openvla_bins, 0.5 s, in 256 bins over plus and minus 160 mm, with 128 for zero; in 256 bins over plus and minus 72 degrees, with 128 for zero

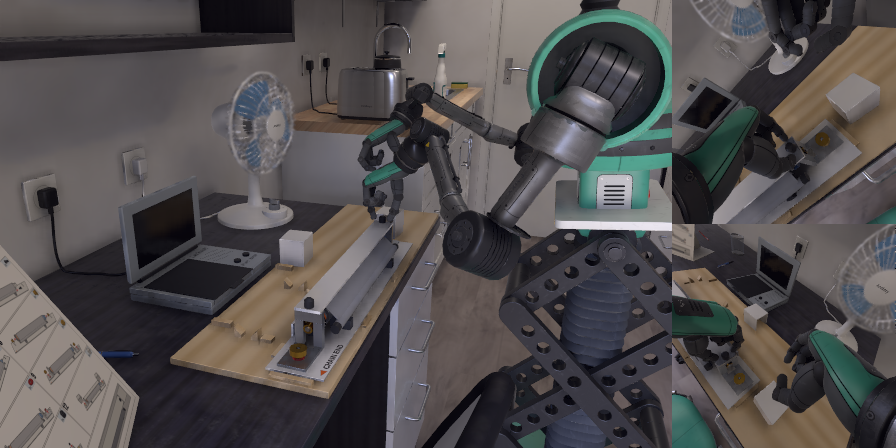R 108 -121 1384, 4 100 -2, -100 3 -7, 9, tips 17 30 107, 18 65 108, 6 43 74, -10 40 66, -22 39 59. L 103 -20 1286, -2 95 33, 87 18 -46, 12, tips 15 -27 124, 15 -67 126, 6 -42 72, -10 -42 63, -22 -41 57. Base. Camera 511, 0 -94 -33

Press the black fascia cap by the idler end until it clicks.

128 128 128 128 128 128 23 128 128 128 128 128 128 128 128 128 128 128 128 128 128 128 117 111 133 128 129 126 35 128 128 128 128 128 128 129 127 129 128 129 130 129 129 128 128 128 128
